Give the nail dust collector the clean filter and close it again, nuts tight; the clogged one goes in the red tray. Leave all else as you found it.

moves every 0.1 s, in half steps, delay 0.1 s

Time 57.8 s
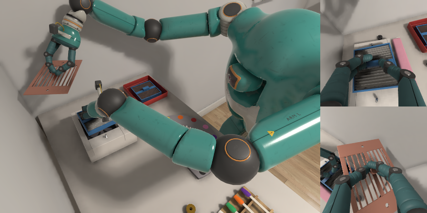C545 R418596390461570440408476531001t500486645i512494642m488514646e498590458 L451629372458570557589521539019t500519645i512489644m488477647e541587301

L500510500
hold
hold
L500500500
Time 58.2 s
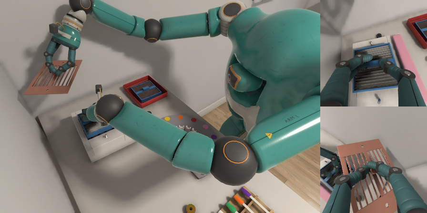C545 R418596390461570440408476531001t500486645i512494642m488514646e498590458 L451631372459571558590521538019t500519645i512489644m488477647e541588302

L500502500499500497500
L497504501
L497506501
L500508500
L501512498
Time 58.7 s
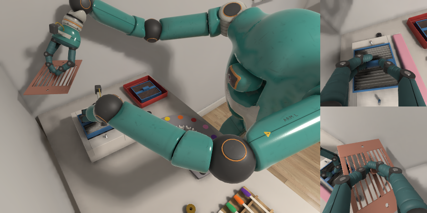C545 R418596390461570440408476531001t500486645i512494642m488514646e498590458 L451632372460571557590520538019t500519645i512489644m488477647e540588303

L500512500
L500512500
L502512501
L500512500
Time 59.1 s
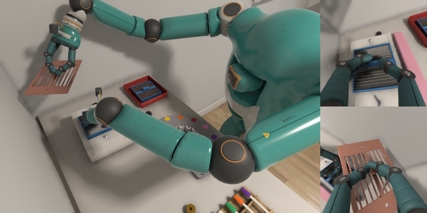C545 R418596390461570440408476531001t500486645i512494642m488514646e498590458 L451635372460571557590521538019t500519645i512489644m488477647e541590303

L500510500
L500510500
L500510500
L500512500
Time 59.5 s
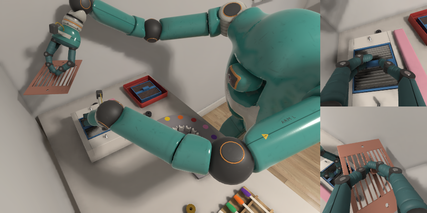C545 R418596390461570440408476531001t500486645i512494642m488514646e498590458 L451637372460571557590521538019t500519645i512489644m488477647e541591303

L500512500
L500512500
L500510500
L501512498
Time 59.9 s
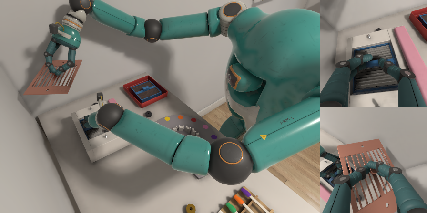C545 R418596390461570440408476531001t500486645i512494642m488514646e498590458 L451640372460571557590521538019t500519645i512489644m488477647e541592304

L501508498
L500504500
hold
hold
Lt500491497
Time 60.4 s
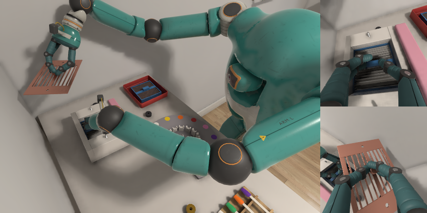C545 R418596390461570440408476531001t500486645i512494642m488514646e498590458 L451641372460571557590521538021t500521645i512489643m488475647e541593304

Lt500496499m500508498
Lt500501500m500499500
Lt500502500i500498500m500498500
Lt500503500i500497500m500497500
Lt500504500i500495500m500497500
Lm500497500
Lt500503500i500492502m500499500
Lt500501500i500495501m500502500
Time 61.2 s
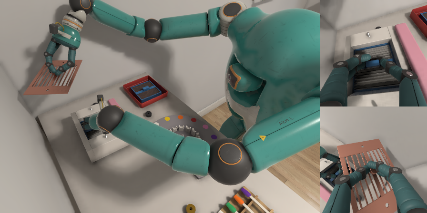C545 R418596390461570440408476531001t500486645i512494642m488514646e498590458 L451641372460571557590521538029t500524645i512484644m488472647e541593304

L500494500t500509500i500488502m500497500
L500488500t500510500i500489501
L500474500t500508500i500490501
L502460501t500500501i500497501m500501499
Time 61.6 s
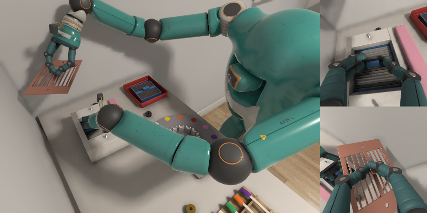C545 R418596390461570440408476531001t500486645i512494642m488514646e498590458 L451639372460571557590520538044t500533645i512472646m488470647e541591304

L507444503500496496500t500496500i500502501m500504499
L513432510501490487500t500492499i500506500m500507499
L530446521500476474500t500498500i500501500m500502500
L550474536498458456500i500498500m500499500
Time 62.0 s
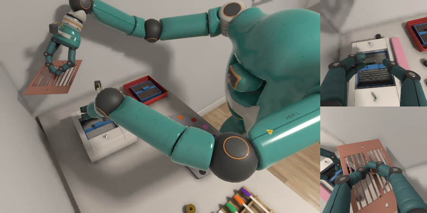C545 R418596390461570440408476531001t500486645i512494642m488514646e498590458 L455626374462575554588512546035t500527645i512475646m488475646e540582302

R510502496500496500500 L564492543496446446500
R529504486500486500500 L569496548494438446500
R552508474499474502500 L570498550493432448500
R576512462499464502500 L570498550490428451500
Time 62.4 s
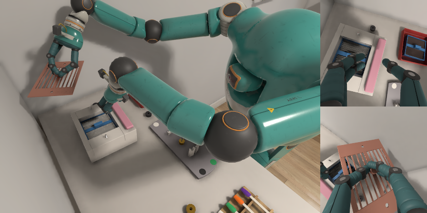C545 R424597387467570437406475522001t500486645i512494642m488514646e498593459 L469625383474590535558485580039t500529646i512472646m488472646e536572308

R592516453500458500500 L571500548487426454500
R598514449500454500500 L571500548483424456500
R590518454498456499500 L569500548481426462500
R568528465498466499500 L565498546480430470500
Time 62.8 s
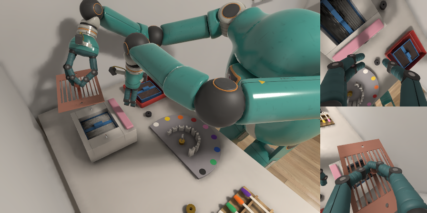C545 R445600376488569429404475491001t500486645i512494642m488514646e500599458 L485625393490599514502487599040t500529646i512472646m488472646e533564323

R541534478500478500500 L555500540481440477500
R519536490 L540500529484456485500
R503536497 L524500516490472492500
R500536500 L510500506495488496500
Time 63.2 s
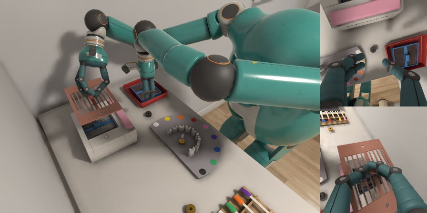C545 R450608373495569428405475482001t500486645i512494642m488514646e502604458 L495625399499600500467500595040t500529646i512472646m488472646e532561334

R500534500 L502500501
R500532500
R500534500
R500534500
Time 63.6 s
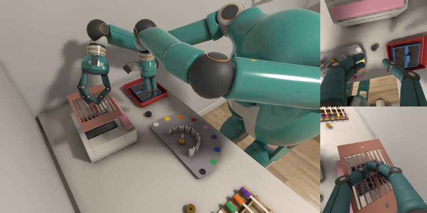C545 R450616373495570428405475482001t500486645i512494642m488514646e504608458 L495625399500600499466501594040t500529646i512472646m488472646e532561335

R500534500
R500532500
R499534502
R499534502
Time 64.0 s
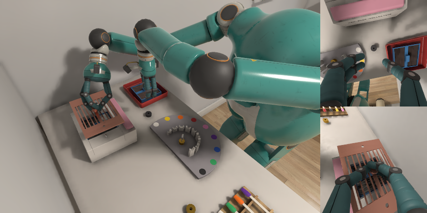C545 R450623373495570428405475482001t500486645i512494642m488514646e506612459 L495625399500600499466501594040t500529646i512472646m488472646e532561335

R500534500
R500534500
R500524500
R500510500
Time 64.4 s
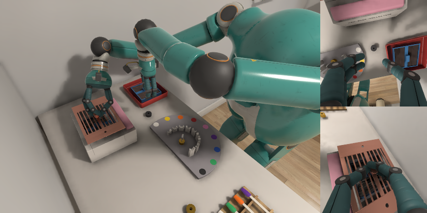C545 R450630373495570428405475482001t500486645i512494642m488514646e508615459 L495625399500600499466501594040t500529646i512472646m488472646e532561335

hold
R500500500
hold
R501500498
R499502497
R499502497
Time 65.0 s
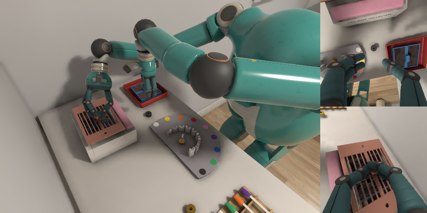C545 R450630373495570428405475482001t500486645i512494642m488514646e508615459 L495625399500600499466501594040t500529646i512472646m488472646e532561335

Rt500514494i500497499m500483493
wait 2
R500500500
R500502500
R500506500
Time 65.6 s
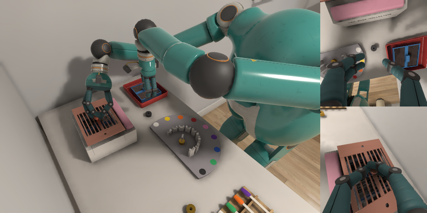C545 R450631373495570428405475482001t500486645i512494642m488515646e508615458 L495625399500600499466501594040t500529646i512472646m488472646e532561335

R500510500
R500510500
R499510502
R499510502
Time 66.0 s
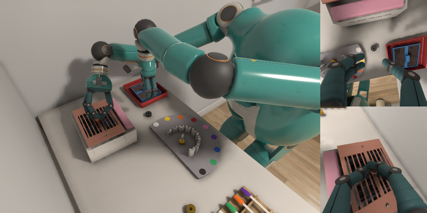C545 R450633373495570428405475482001t500486645i512494642m488515646e508616459 L495625399500600499466501594040t500529646i512472646m488472646e532561335

R500512500
R500510500
R500508500
hold
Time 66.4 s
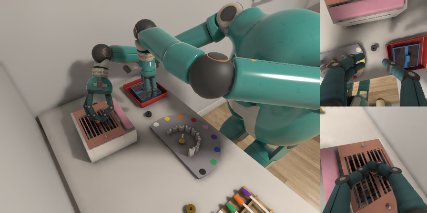C545 R450635373495570428405475482001t500486645i512494642m488515646e509617459 L495625399500600499466501594040t500529646i512472646m488472646e532561335

hold
Rt500507497i500498499m500491497
Rt500499500i500499500m500499500
Rt500498500i500502500m500501500
Rt500497500i500503500m500502500
Rt500497500i500505500m500503500
Rt500493500i500514502m500507500
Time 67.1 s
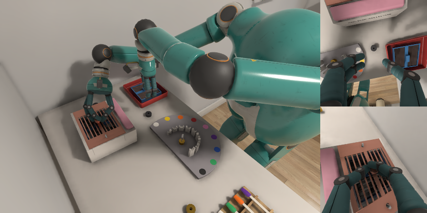C545 R450636373495570428405475482007t500483645i512496642m488517647e509617459 L495625399500600499466501594040t500529646i512472646m488472646e532562335

Rt500496500i500522503
Rt500498500i500527504m500503500
Rt500501500i500518503m500498500
R500500500i500507502
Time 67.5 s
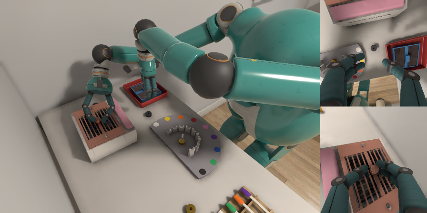C545 R450636373495570428405475482025t500479645i512520646m488522647e509617459 L495625399500600499466501594040t500529646i512472646m488472646e532561335

R500496500t500492500i500508501m500506500 L500504500500492500500
R500488500 L500510500500476500500
R500474500 L500518500500458500500
R500460500 L500524500500440500500
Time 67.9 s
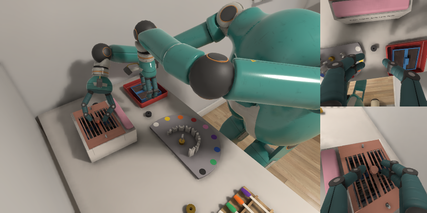C545 R450633373495570428405475482038t500472646i512527647m488527647e508616459 L495627399500600499451501587040t500529646i512472646m488472646e532562335

R495458513509494506500 L500530500500426500500
R486466535523484513500 L500532500500418500500
R473478560537470521500 L500532500500416500500
R464490583550458525500 L498534499500416500500
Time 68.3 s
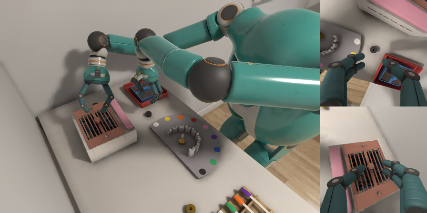C545 R448626378496577436409471471040t500471645i512528647m488528647e505610459 L495633399500600500415500552040t500529646i512472646m488472646e532564335

R460496594559450526500 L500534500500416500500
R458498597560446522500 L500534500500416500500
R460508594559442515500 L500532500500420500500e498506504
R462526588556438510500 L500530500500424500500
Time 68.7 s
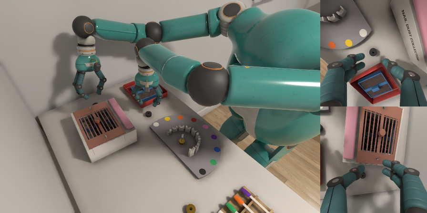C545 R439627402499597478437482424040t500471645i512528647m488528647e497590457 L495641399500600500401500485040t500529646i512472646m488472646e532568336

R472552569543442507500 L500524500500438500500
R484574539524452503500 L500516500500456500500
R493580517513466501500 L500510500500474500500
R498562506504478502500
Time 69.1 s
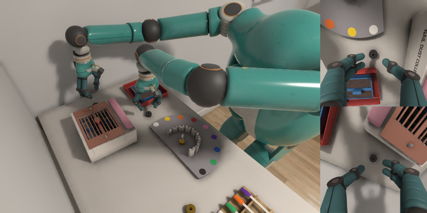C545 R435641413501600500468500405040t500471645i512528647m488528647e497590453 L495646399500600500412500452040t500529646i512472646m488472646e532569336

R500536500499488502500 L500500500500498500500
R501516498
hold
R500500500500500500500
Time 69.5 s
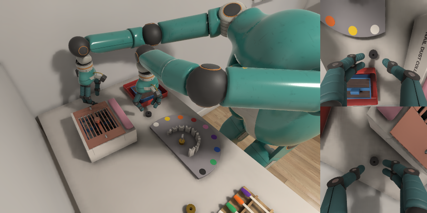C545 R435645413500600500474500404040t500471645i512528647m488528647e497593453 L495646399500600500413500451040t500529646i512472646m488472646e532569336

hold
R500512500t500502499i500498499m500498499 L500512500t500498500i500501500m500501500
R500534500t500508498i500494498m500494498 L501536498t500493498i500505499m500505499
R501548498t500505500i500495500m500495500 L503548499t500495500i500504500m500504500
R501544498 L502544501t500495500i500504500m500504500
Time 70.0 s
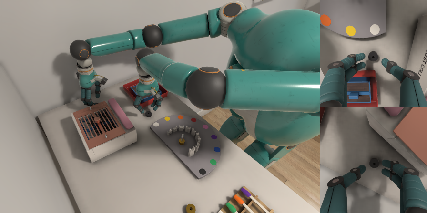C545 R435652412500600500474500404031t500476644i512524646m488524646e498595452 L495652399501600500413500451032t500524645i512475646m488475646e532573337

R500528500t500502501i500497501m500497501 L500528500t500497501i500503501m500504501
R500512500t500504500i500496500m500496500 Lt500496500i500504500
R500502500t500504500i500495500m500495500 L500502500t500495500i500504500m500504500
Rt500504500i500495500m500495500e500492500 Lt500495500i500505500m500505500
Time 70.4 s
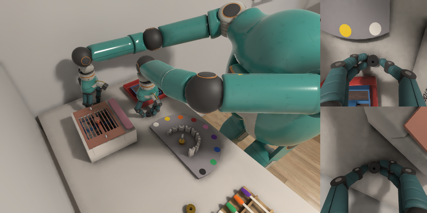C545 R435655412500600500474500404024t500479645i512520646m488520646e499597452 L495655399500600500413500451024t500520645i512479646m488479647e532575337

Rt500504500i500496500m500495500 Lt500496500i500504500m500505500
Rt500499500i500495500m500501500 Lt500501500i500505500m500501500
Ri500495500m500501500 Lt500494498i500503499m500504499
Rt500503499i500499499m500497499 Lt500488495i500507497m500508497
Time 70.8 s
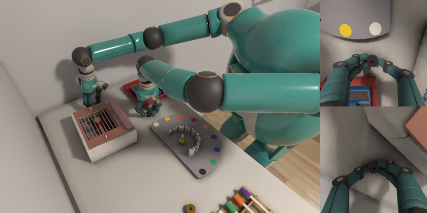C545 R435655412500600500474500404022t500479645i512516647m488519647e499596452 L495655399500600500413500451021t500519646i512481647m488481647e532575338

Rt500510497i500496498m500492498 Lt500487495
Ri500497498 Lt500489496i500507497m500508497
Ri500496498 Lt500489496i500509497m500509497
Rt500509497i500494498m500492497
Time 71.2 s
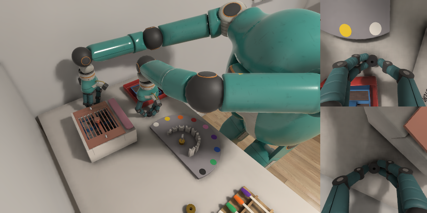C545 R435655412500600500474500404019t500481645i512516646m488518647e499596452 L495655399500600500413500451018t500517645i512481646m488482647e532575338

Rt500511496i500493498m500490497 Lm500510497
Lt500488496
R500490500i500493498 L500490500i500510497
R500476500500498500500t500511496m500490497 L500476500500496500500
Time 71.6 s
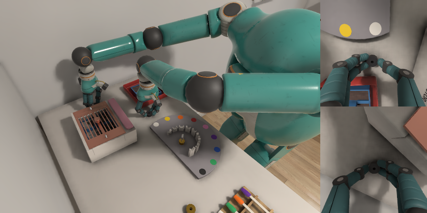C545 R435655412500600500474500404018t500482645i512516646m488518647e498596452 L495655399500600500413500451018t500517645i512481646m488482647e532574337

R500454500500478500500i500492497m500489496 L500452500500480500500t500487495m500511496
R500438500500452500500t500512495 L500430500500460500500
R500422500500432500500 L497412497500442500500
R502416496500422500500t500513495m500489496 L494408489500432500500i500511497
